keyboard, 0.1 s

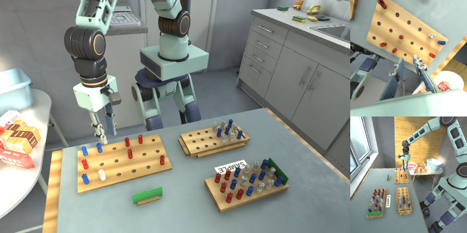R -193 459 479, 1 100 0, -44 0 -90, 30. Base. Camera 563, 2 63 78, 100 -4 0

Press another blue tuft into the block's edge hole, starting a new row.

> a8 f5 s2
